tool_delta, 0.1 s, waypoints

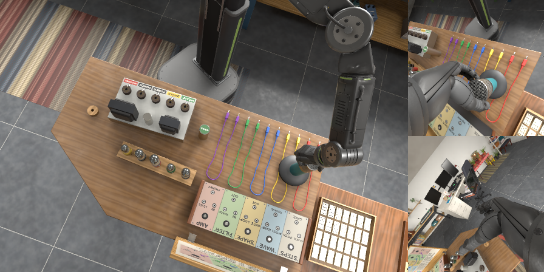R -476 530 591, 52 25 -82, -83 35 -43, 81, tips 13 -10 103, 18 89 104, 3 90 105, -11 90 102, -24 88 86. L 404 850 151, 32 88 -34, 62 -47 -63, 50, tips 13 -4 104, 20 -66 105, 6 -67 105, -9 -36 47, -19 -35 43. Base. Camera 1821, 6 96 27, 100 -7 0

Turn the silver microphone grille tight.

R500500500500500500500 L500500500500490522485t500498500i500501501m500501500r500500500l501501501 B500500500
